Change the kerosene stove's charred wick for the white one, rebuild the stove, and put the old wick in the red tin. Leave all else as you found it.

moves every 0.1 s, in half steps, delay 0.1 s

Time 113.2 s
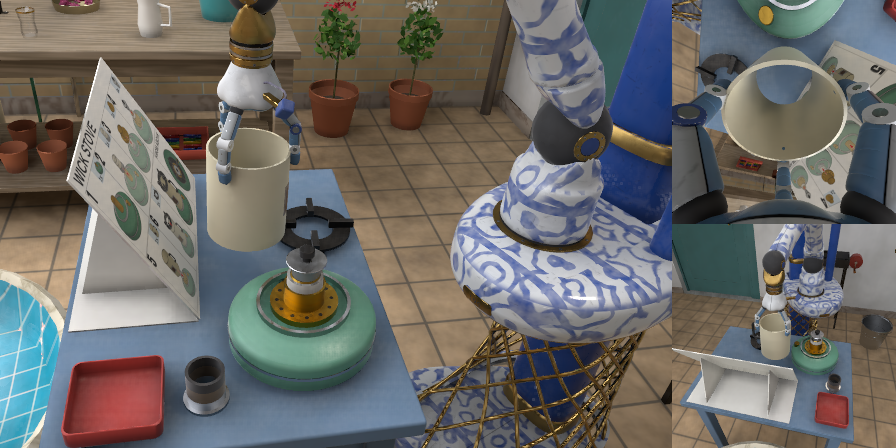C534 R475613466496600501401496488119t500432648i559534647m442533647e554522460

R535420437501500504500
R539428429501500504500
R542436424501500504500
R549446420501500504500i460479497m540480496
R555456420503500503500
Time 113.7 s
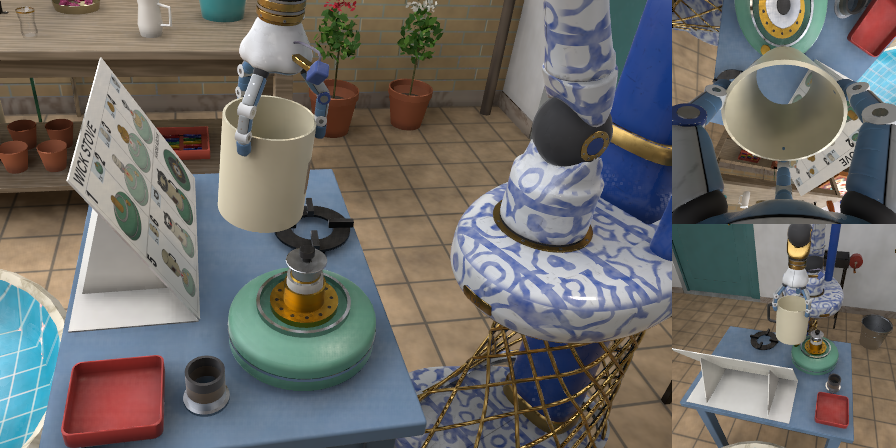C534 R484593449492600503401492488119t500432648i559534647m442532647e569515458

R562472422503500503500
R561490426501500504500
R553510444501500504500
R536530462
R519556481500498500500
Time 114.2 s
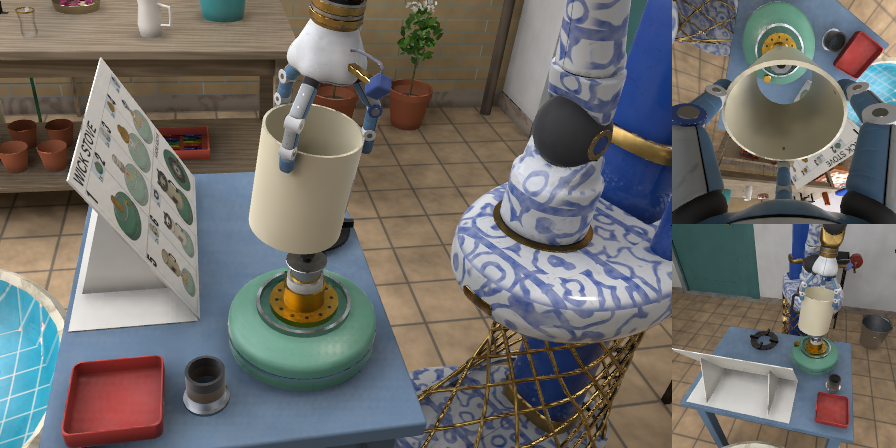C534 R499588430487599506401488488119t500432648i559534647m442533647e581513459

R506576494
R502586499
R500582500
R501566502
R501544502
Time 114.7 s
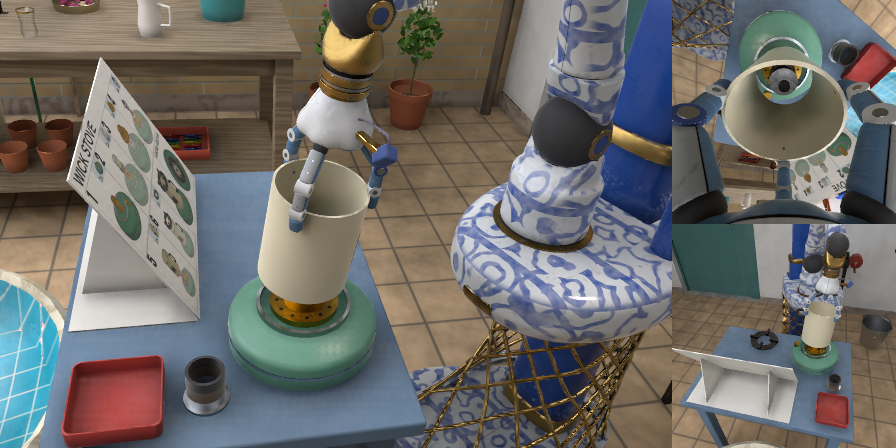C534 R501608427488599506401488487119t500432648i559534647m442533647e577514456

R501522502
hold
hold
hold
hold
R500506500
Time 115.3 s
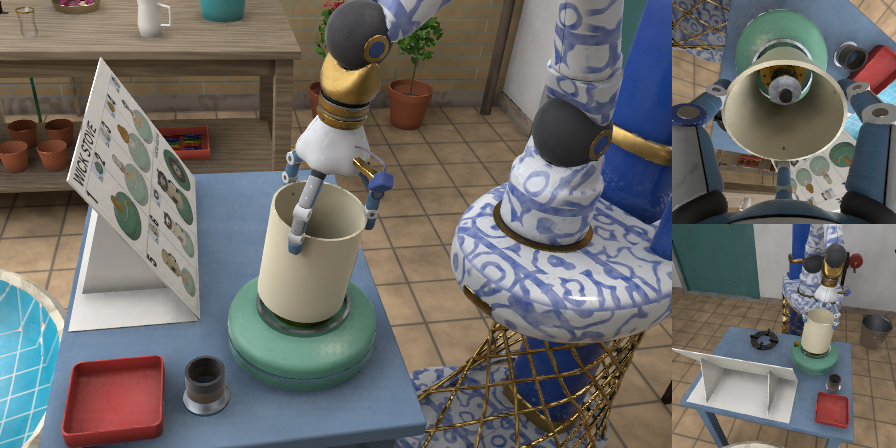C534 R501615427488599505402488487119t500432648i559534647m442533647e575514455

R502516499
R508516497
R513510495
R506504498499500498500
R494502502498500494500
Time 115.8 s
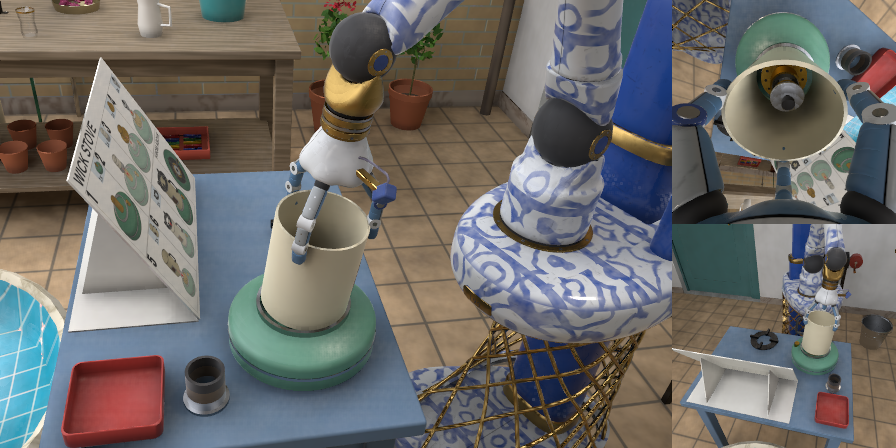C534 R503618427488599505402488487119t500432648i559534647m442533647e574514454

R487504506496500489500t500525501i459479497m541480496
R484504508494500487500
R482504508493500486500
R482506508494500487500
R487506505497500492500
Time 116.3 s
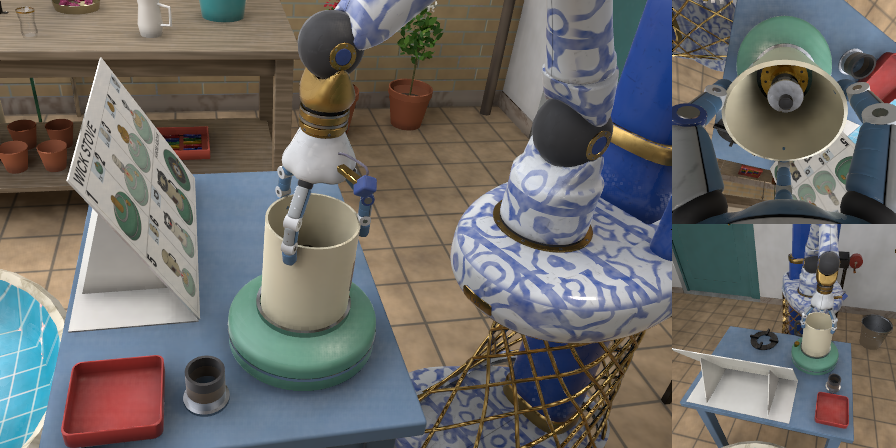C534 R499620428498600501401498488119t500432648i559534647m442533647e568516453

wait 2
R501502502t500517502i468484500m532485499
R501500502t500506501i489495501m511495501
Rt500499500i501500500m499500500
R500498500t500499500i501501500m499500500
Rt500498500i501501500m498501500
R500494500t500498500i501501500m498501500
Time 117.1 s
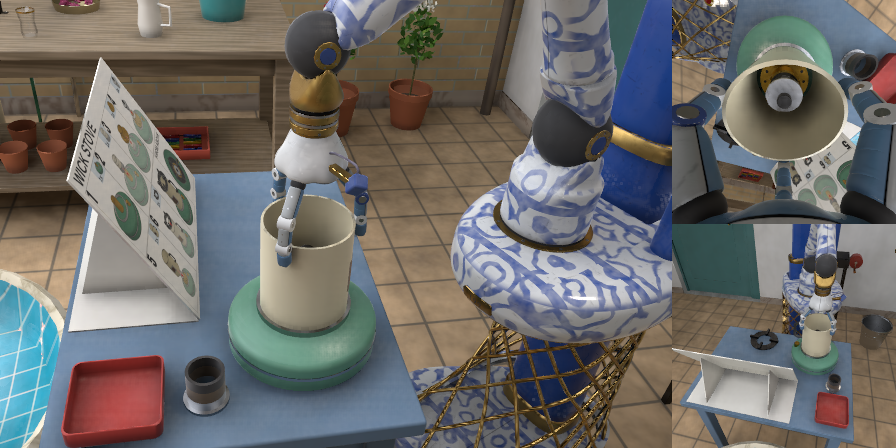C534 R498620429500600500401500488124t500430648i562535646m440534646e565517452

R500474500t500495500i504502500m494503500
R499454503t500493500i509505500m490506500
R495444510t500489498i512507498m487508498
R487448524t500486494i514508494m486509494
R473464550t500486493i512507493m488507493
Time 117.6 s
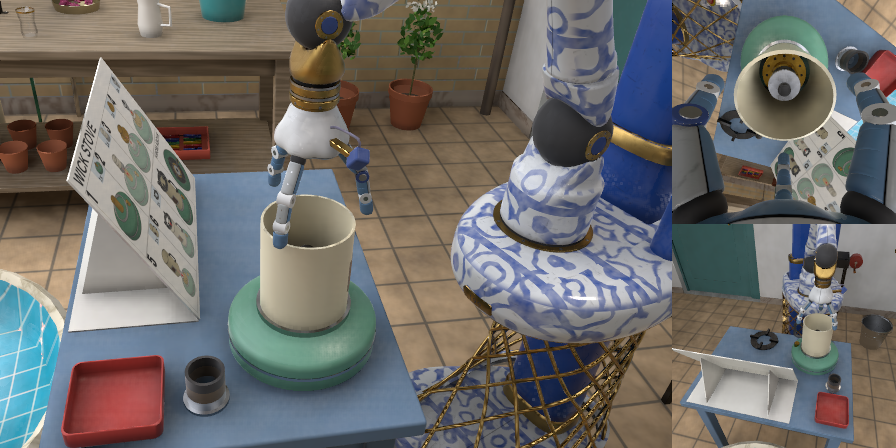C534 R497611430500600500401500487142t500419647i572541645m428541646e568516454

R460482575t500489493i508505494
R455498590t500493496
R456512593m498501498
R466528592
R480544589
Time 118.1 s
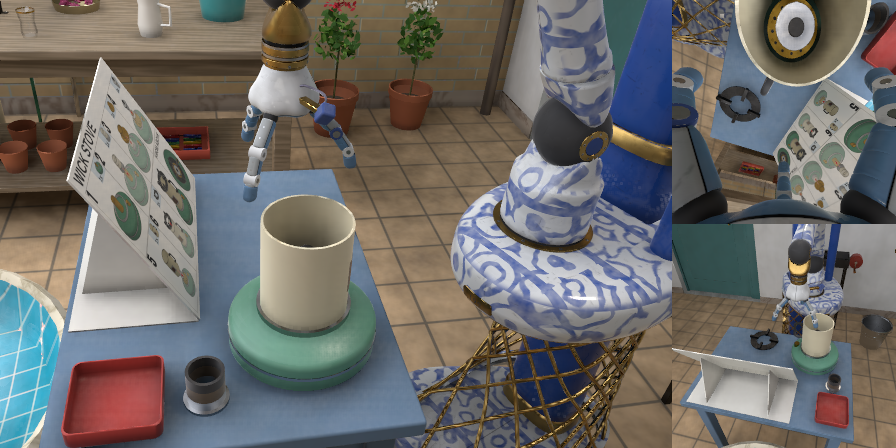C534 R487609451500600500401500487142t500405639i582547639m418547639e564517458

R500556585
R513566580501502502500
R525570574
R532572569
R535572566
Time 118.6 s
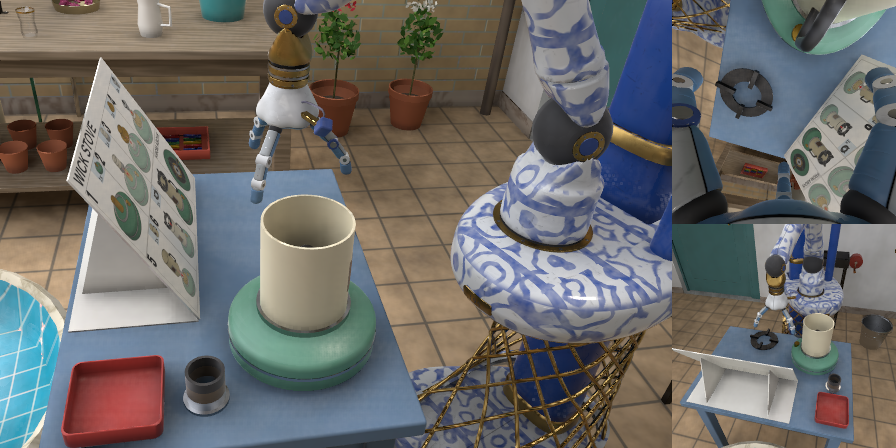C534 R489626473500600499401500488142t500405639i582547638m418547639e558519463

R537572565
R537574564
R539576563
R536576562
R534572556
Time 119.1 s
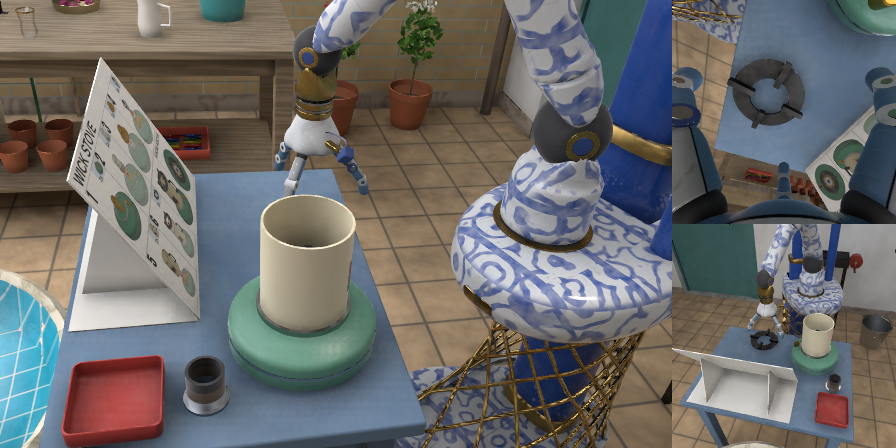C534 R499646490500600499401500488142t500405639i582547638m418547638e552522469

R525560542
R515544526
R509524514
hold
hold
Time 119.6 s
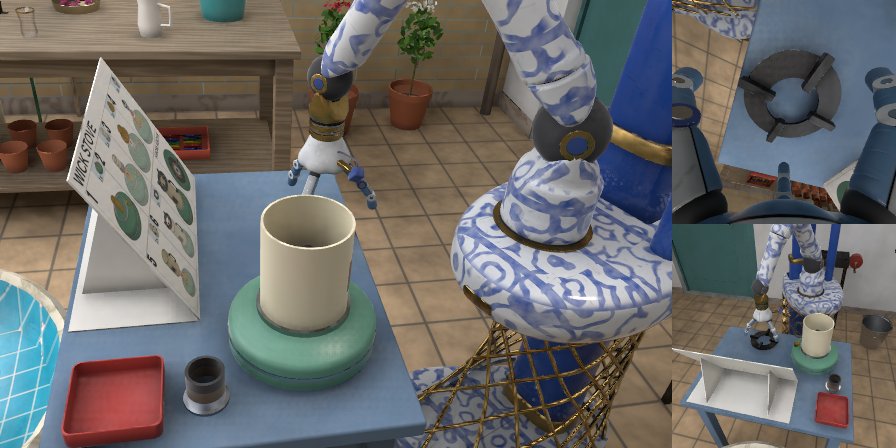C534 R504658498500600500401500488142t500405639i582547638m418547638e545528476

R499500498
R500504500t500504503i498499502m502499502
R500516500t500510506i494496505m506497505
R500530500t500513507i490494507m510495507
R498540501t500512505i489494506m511494506
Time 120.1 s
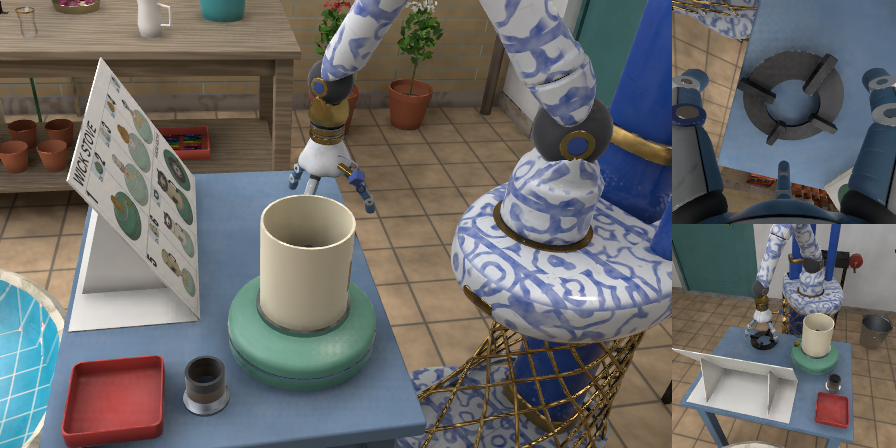C534 R504660498500600500401500488142t500411643i579545641m421546641e544528476

R500542500i490494504m511494504
R500534500t500505501i491495502m509494502
R500522500i490495501m509495501
Rt500503500i498499501m501499501
Rt500505500
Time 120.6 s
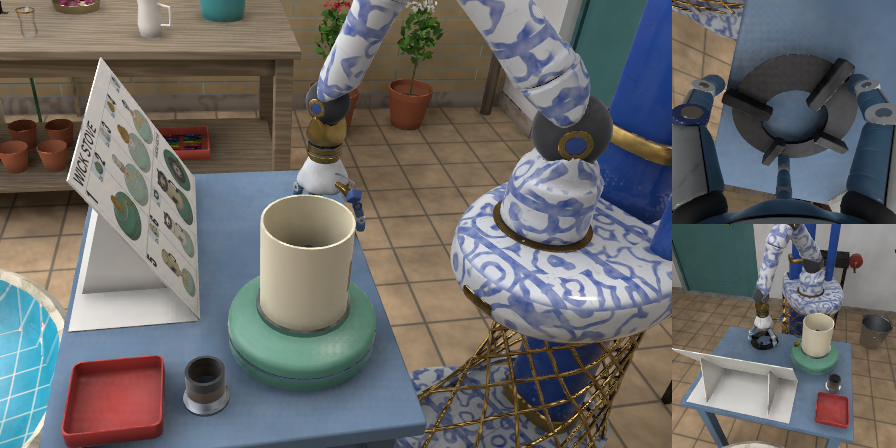C534 R504669498500600500401500488140t500422647i569539645m433539646e538534479

Rt500510500
Rt500504502i486492504m513493503
Rt500511504i472484505m526485504
Rt500521503i458476502m540477501
Rt500527502i456477501m542478500
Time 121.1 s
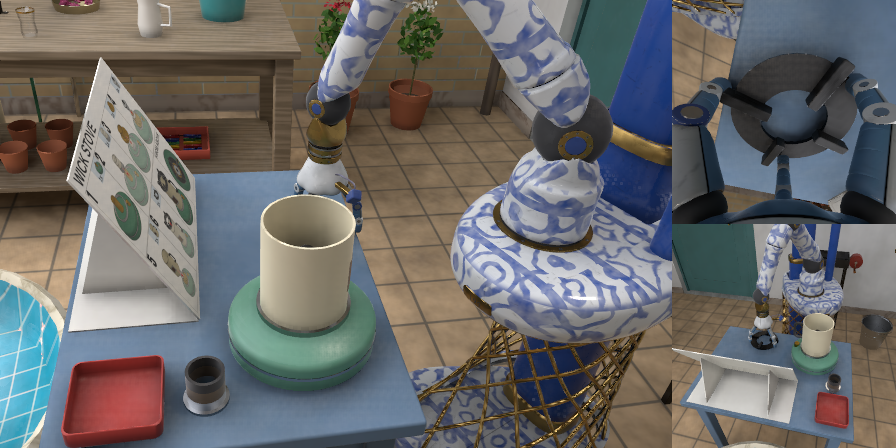C534 R504669498500600500401500488134t500429648i568537646m434536647e538534479

hold
hold
Rt500525502i456477501
Rm542478500
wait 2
R500488500
R500474500
R504448494502500499500
R511428488
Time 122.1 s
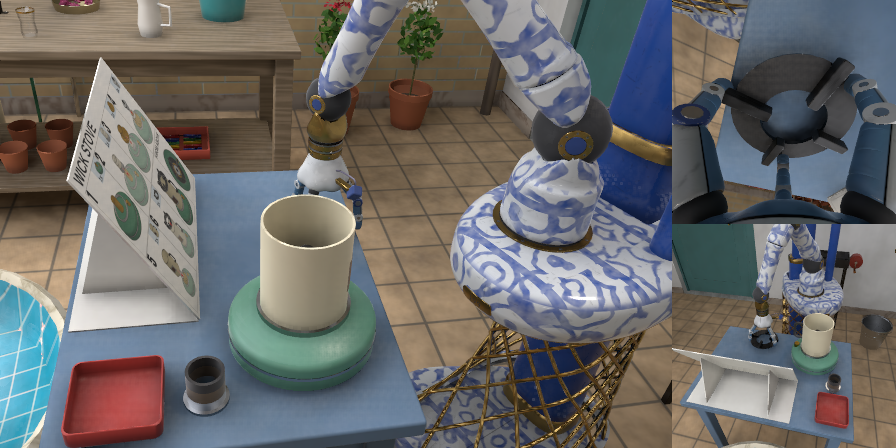C534 R504666498500600500401500488132t500430648i568537646m434536647e539533478

R516406480499500498500
R518396473499500496500
R518394466
R515398463501500497500
R514398459501500496500
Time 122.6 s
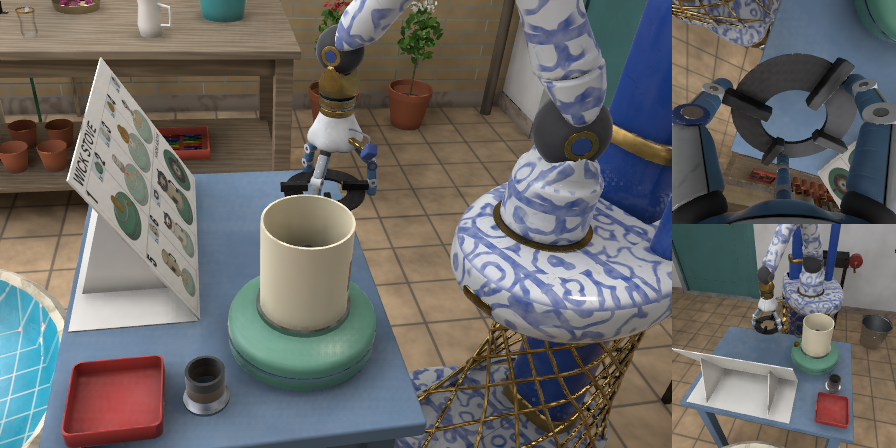C534 R508641491502600500401502488132t500430648i568537646m434536647e557520470

R510400454
R506404449499500496500t500524502i457476501m543478500
R501408442499500496500
R497414431499500496500
R493424424
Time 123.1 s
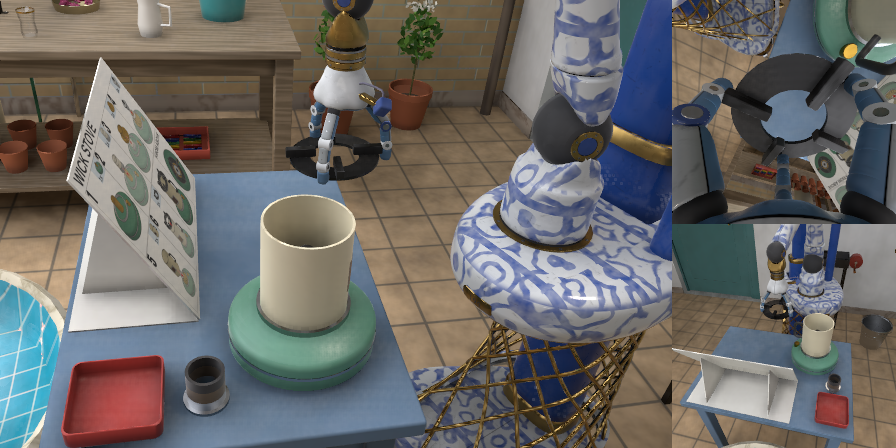C534 R510617478505600501401505489132t500430648i568537646m434536647e576513467

R487440413501500496500
R483456407
R480472399499500496500
R481486396
R482496394499498498500
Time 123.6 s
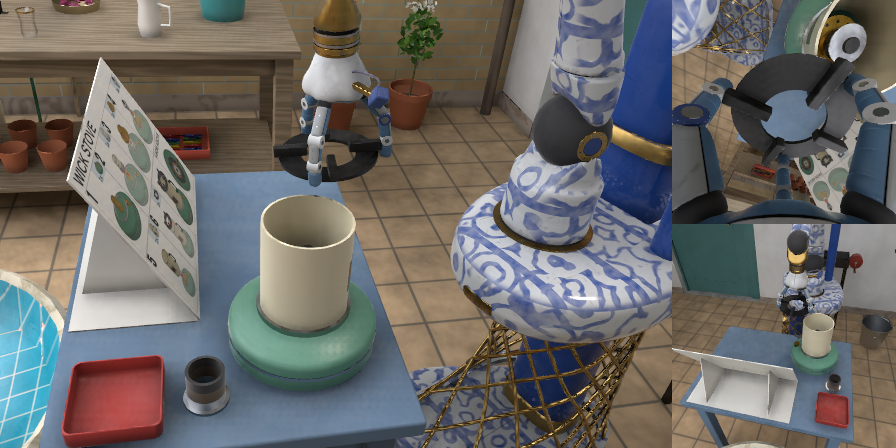C534 R507605454508600501401508489132t500430648i568537646m434536647e578513463

R483500396499498498500
R485498408499500498500
R486498422
R489510451498500501500
R495520479
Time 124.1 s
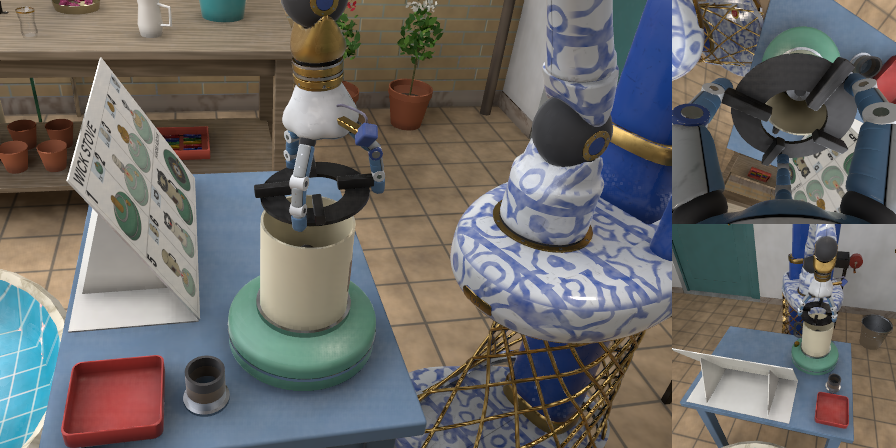C534 R502606430510599502401510489132t500430648i568537646m434536647e569516456

R499516496
R500502500498500501500
hold
hold
R501496502
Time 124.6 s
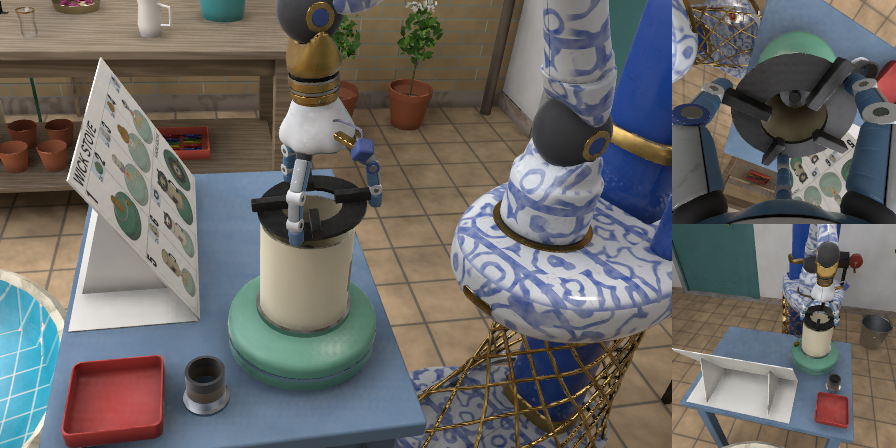C534 R502610428511599501401511489132t500430648i568537646m434536647e567517454

hold
R501500502
R499508503
R494510502
R489506499501500502500
R489500499499500504500
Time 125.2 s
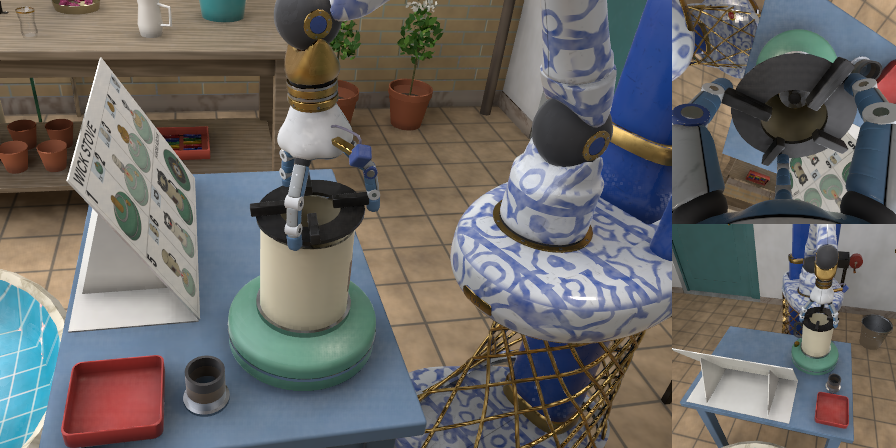C534 R501612429511599501401511489132t500430648i568537646m434536647e566517454

R496500499499500509500i456476501m543476500
R503502501498500511500
R506504500498500513500
R506504500498500511500
R506504500498500507500
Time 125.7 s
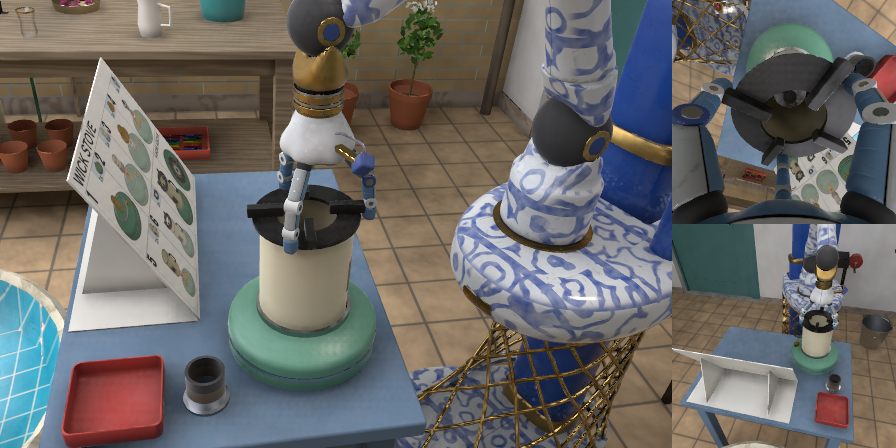C534 R501614429502600500401502489132t500430648i568537646m434536647e568516455

R503504501499500504500
R501502502
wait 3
R500500500t500512502i478488504m522488504
R500498500t500501500i500500501m500500501
Rt500499500i501500500m499500500
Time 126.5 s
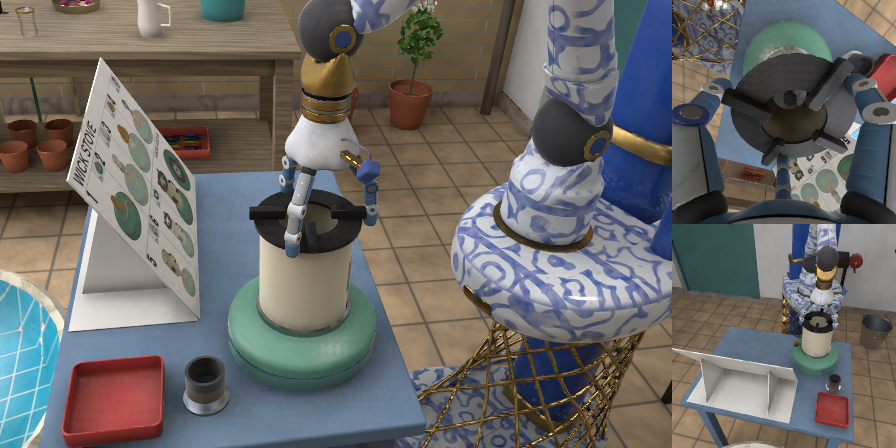C534 R501616429499600500401499489133t500429648i568537646m434536647e570516455

R500496500t500499500i501501500m499501500
R500496500t500498500i501500500m499500500
R500494500t500498501i502501501m499501501
R500482500t500490498i506504498m494505498
R500468500t500486495i507506496m492506496
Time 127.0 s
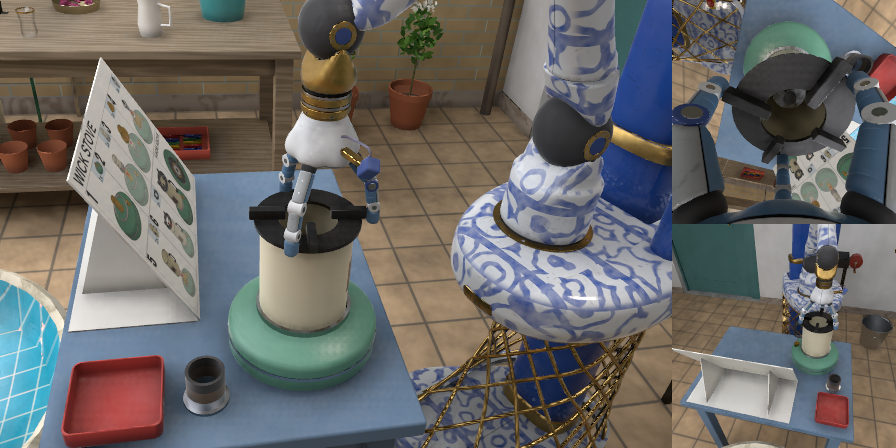C534 R501614429499600500401499489141t500425648i572539646m430538647e570515455

R503458501501500497500i505505497
R503458501i502503498m496503497
R500474500t500497499
R500490500500500500500
Rm500501500
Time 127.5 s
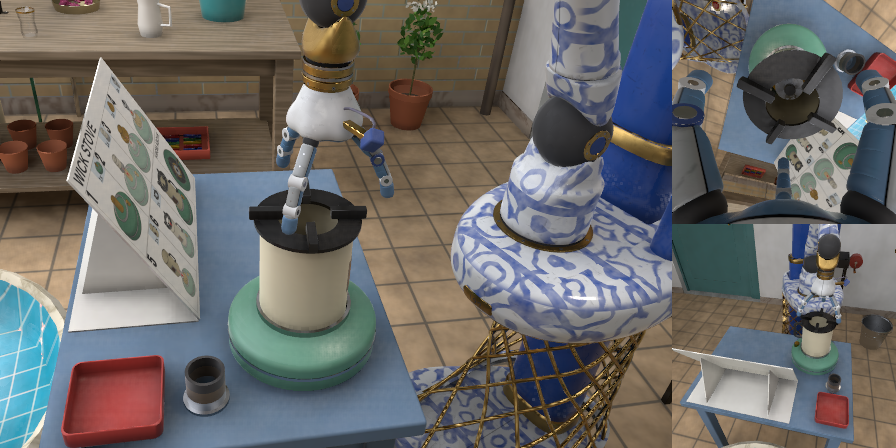C534 R501606429500600500401500489142t500411643i577544643m423544643e573514457

R500500500
R497500497t500506503i498499502m501500501
R488494479t500512504i493496504m506497504
R477488457t500513503i489494504m510494504
R461490431i489494502m511494503
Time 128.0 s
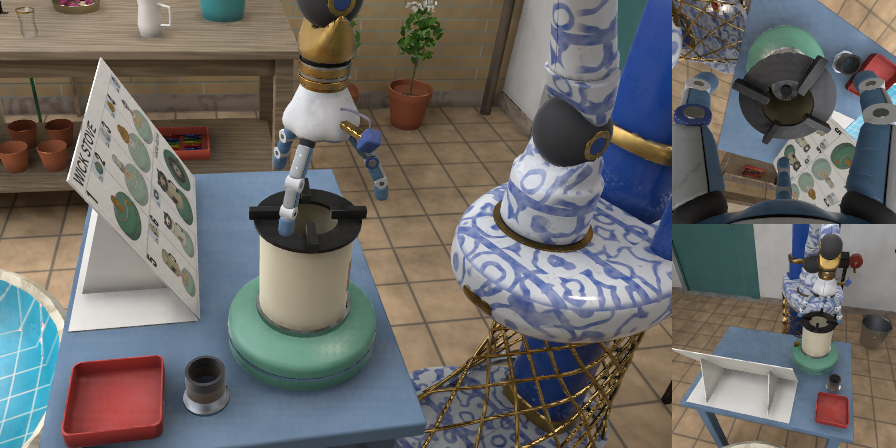C534 R500605427500600500401500489142t500416645i575543644m424544643e572515456

R450494411t500503500i491495501m509495501
R441498404i490494500m510495500
R438502405t500501500i490494500m510494500
R436528425t500506500i490494500m510494500
R439556447t500510500i490494500m510494500
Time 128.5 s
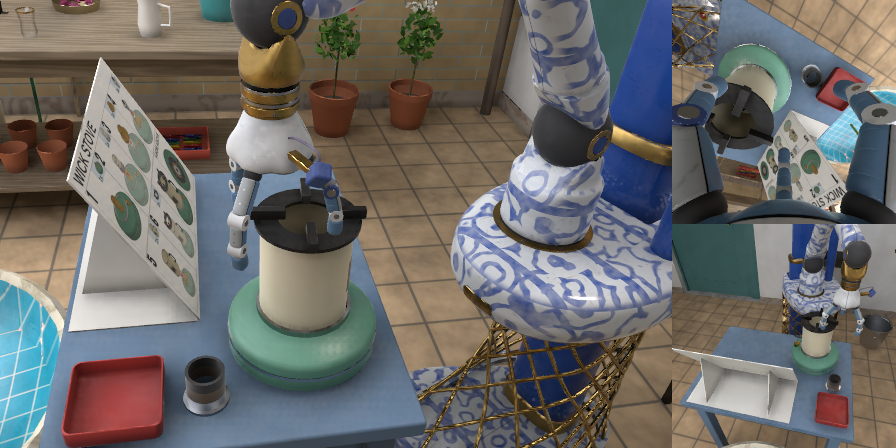C534 R485604403501600501401501489122t500425647i557533647m442534647e556523444

R445582470499498503500t500510500i490494500m511494500
R453598487t500509500i490494500m511494500
R459608497t500508500i496498500m504497500
R464610500t500508500i496498500m504497500
R467610503t500509500m503498500
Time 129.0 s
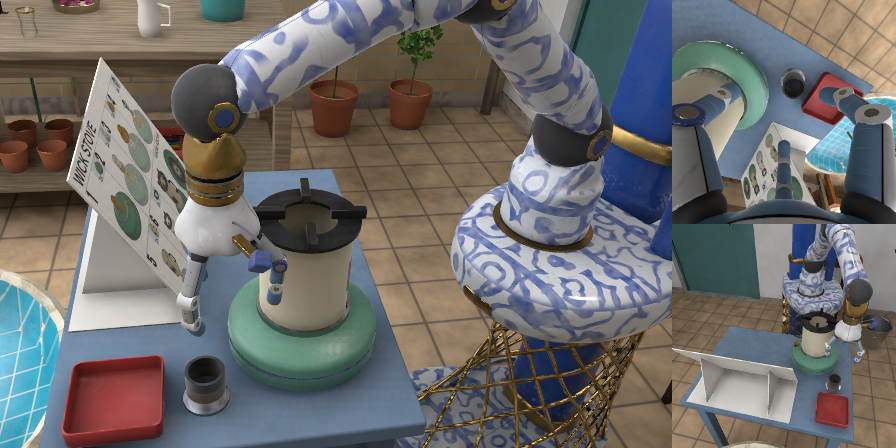C534 R473628398501600501401501488093t500440647i545526647m455526647e541538435

R472606505t500510500
R480586505t500504500i491495499m509495499
R488564502t500499500i499499500m501500500
R494534502t500502500
R499512503
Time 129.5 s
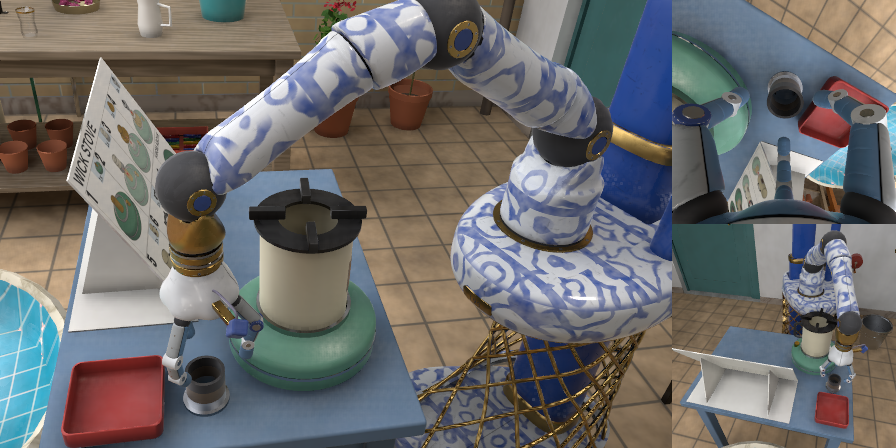C534 R467651398501600500401501488080t500448647i540523646m460523646e532550432

Ri502501500
hold
R500502500t500502500i497499500m502498500
R500514500t500508500i492496500m507496500
R500528500t500512500i490494500m510494500
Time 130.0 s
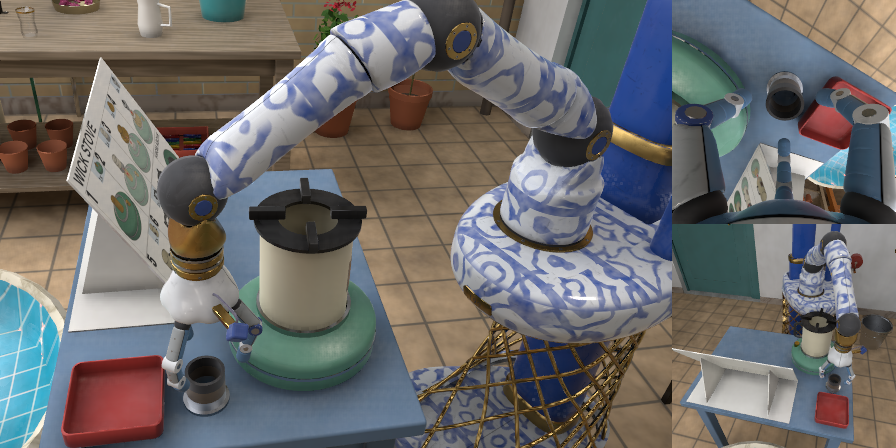C534 R467652398500600500401500488079t500452647i541524647m459524647e531551432

R500536500t500512500i490494500m510494500
R500540500t500513500i490494500m510494500
R500532500t500513500i489494500m510494500
R500520500t500512500i489494500m510494500
Rt500503499i497498499m502499499
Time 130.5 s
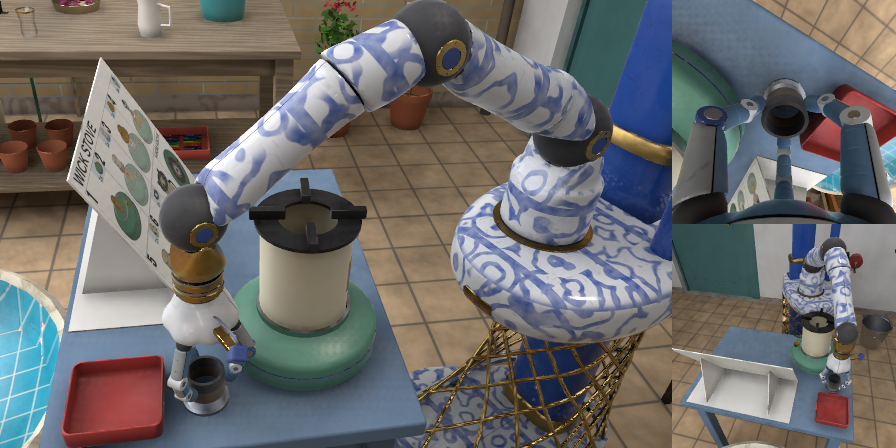C534 R467660398500600500401500488048t500469648i528517647m473516647e529555430

Rt500509496i490493495m509495496
R500508500t500514493i482488491m516491492
Rt500517493i480488491m518490492
Rt500516494i481488492m517490493
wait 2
R500492500
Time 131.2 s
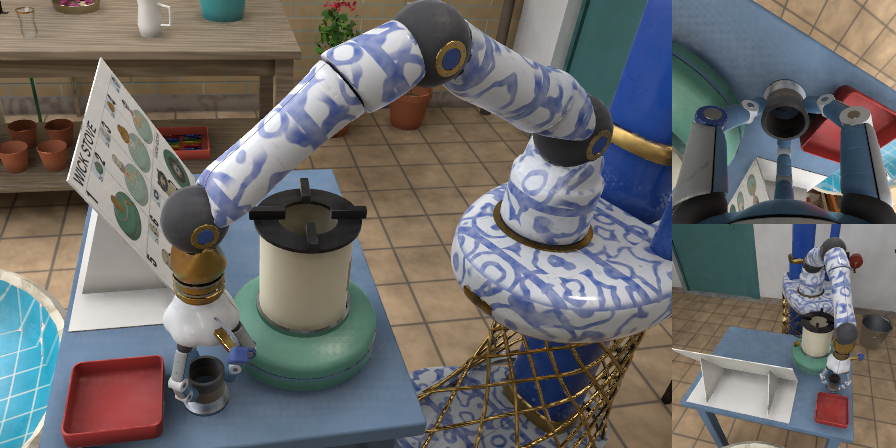C534 R467661398500600500401500488045t500470646i528516646m474515646e529555430

R500480500
R503460497501500502500
R502444493499500503500
R488444489497500503500
R466454488498500505500
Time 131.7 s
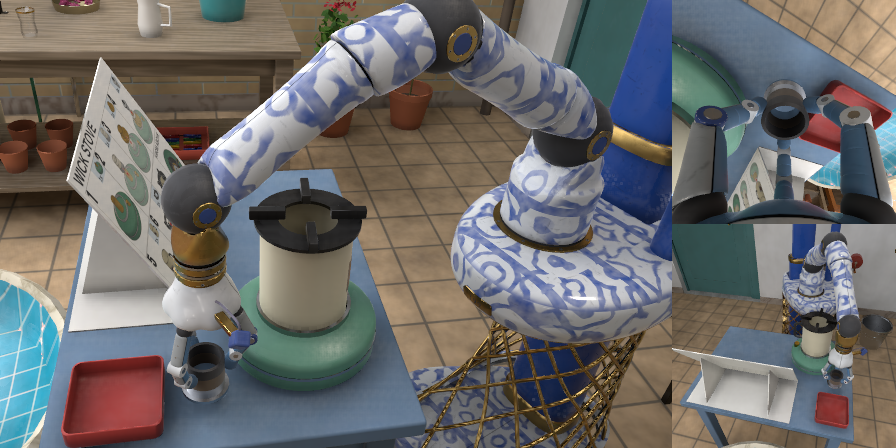C534 R467652397499600499401499488045t500470646i527517646m474515646e532551431

R439478489498500505500
R419496492498500505500i482487492m517491493
R413504494498500507500
R424502494498500507500
R444504496498500505500
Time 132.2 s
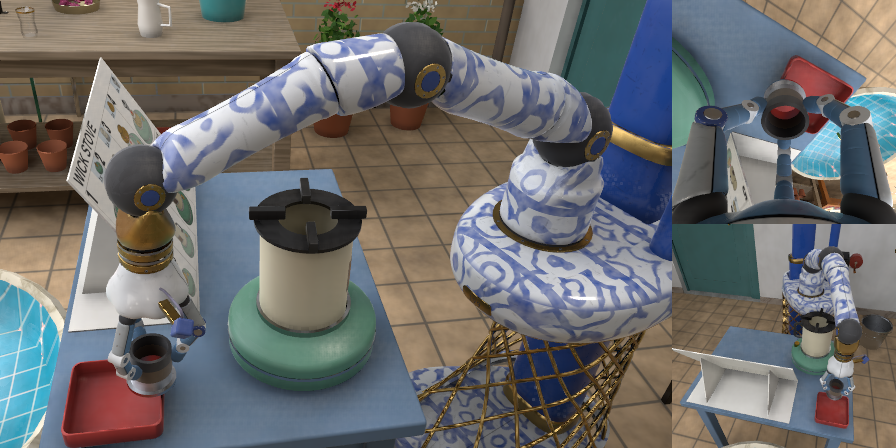C534 R449648395494600497401494488045t500470646i528516646m474515646e525562431

R463508498498500505500
R482504496
hold
hold
R500500500
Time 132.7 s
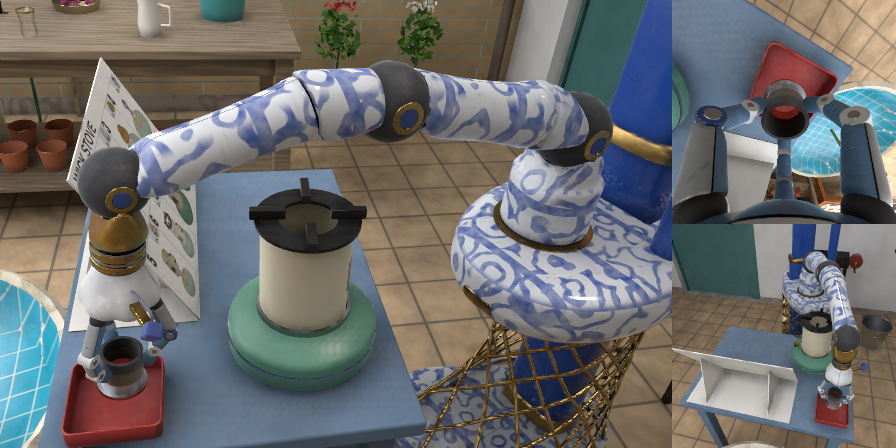C534 R442649394492600496401491488045t500470646i528516646m474515646e521573430

R500502500
R500514500i482486492
R500526500
R500536500
R500538500
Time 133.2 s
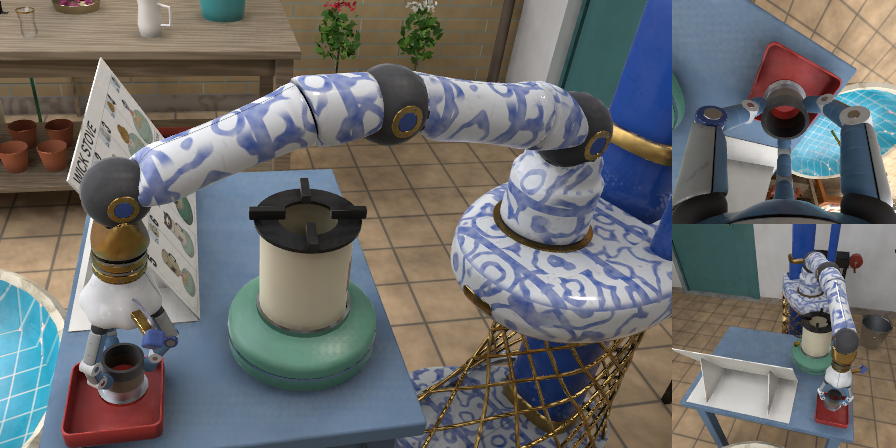C534 R442653394492600496401491488045t500470646i528516646m474515646e521574430

R500532500
R500524500
R500514500
R500506500
hold
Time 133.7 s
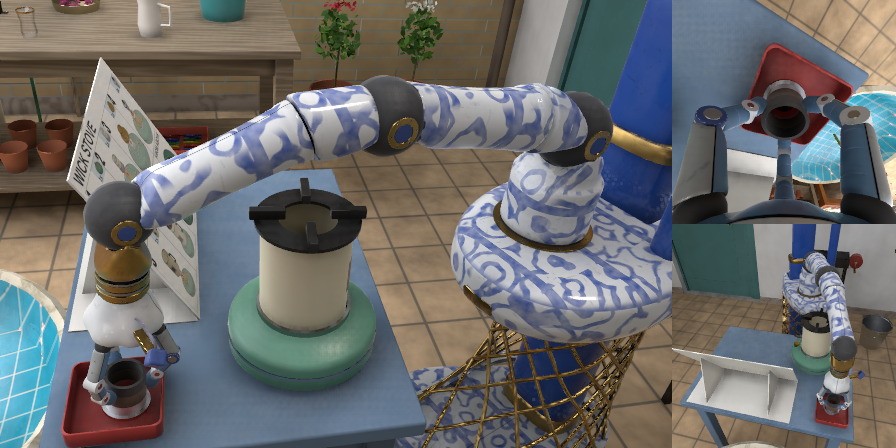C534 R442659394492600496401491488045t500470646i528516646m474515646e520578430

hold
Rt500508498i491493497m508495497
R500500500t500499500i499500500m501500500
Ri501500500m499500500
R500498500t500498500i501500500m499501500
Rt500498500i501500500m498501500
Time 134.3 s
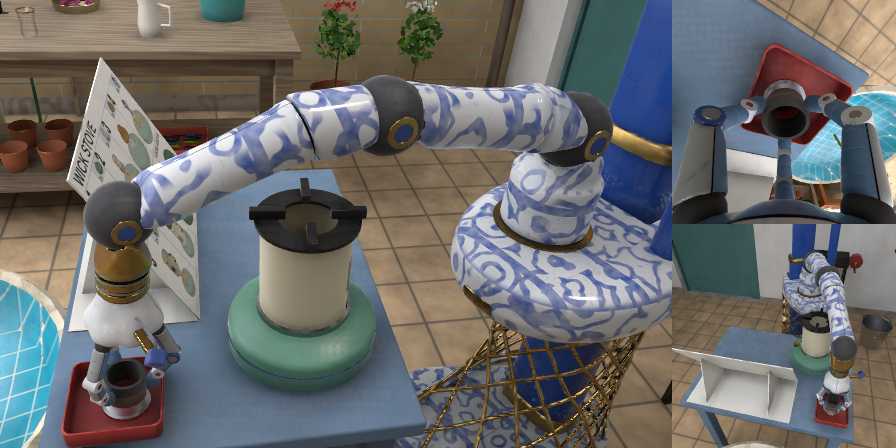C534 R442659394492600496401491488049t500468646i530518647m473517646e520578430

R500494500t500497500i502501500m498501500
R502476499t500491500i508504500m492504500
R505456502t500486500i512507500m488506500
R510436505i510505500m488506500
R515420507
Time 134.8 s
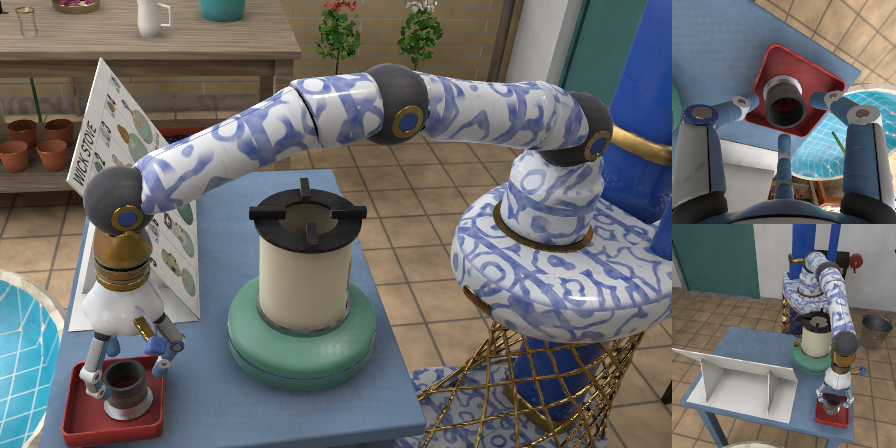C534 R443653394491600496401491488070t500457646i538522647m464521646e521574430

R524412513t500497500i502501500
R531410515
R533412516
R533420516
R529440516
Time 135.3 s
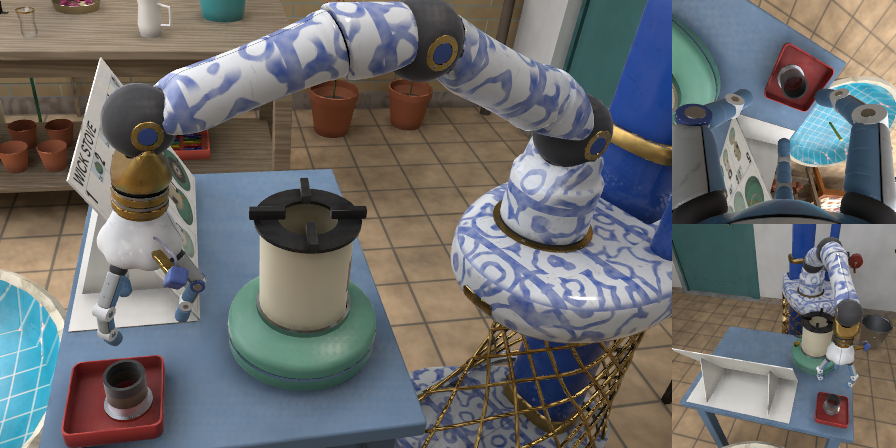C534 R450630398491599496401490488079t500452646i541524647m459524646e528555433

R523464511
R512484504
hold
hold
hold
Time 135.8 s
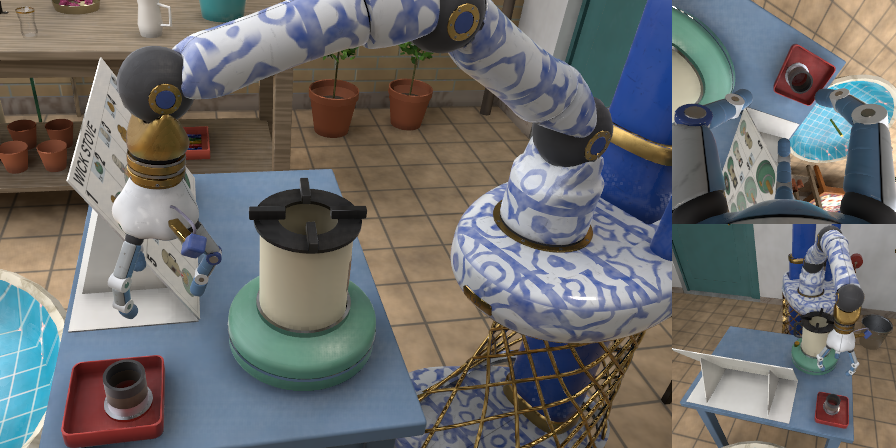C534 R454623399491600496401491488079t500452646i541524647m459524646e532547435

hold
hold
hold
hold
hold
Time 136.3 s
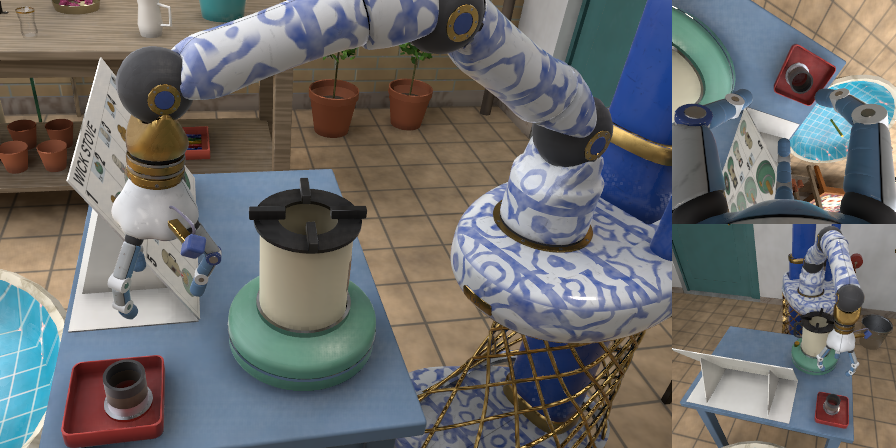C534 R454624399491600496401491488079t500452646i541524647m459524646e532547435

hold
hold
hold
hold
hold
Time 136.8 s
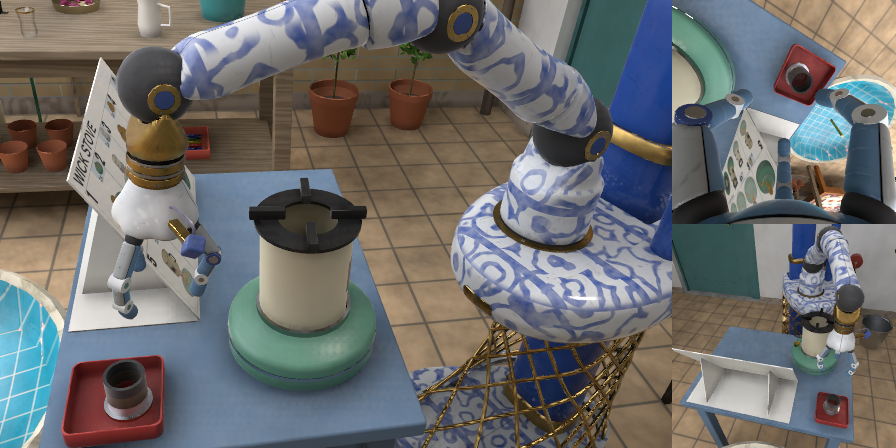C534 R454624399491600496401491488079t500452646i541524647m459524646e532547435

done
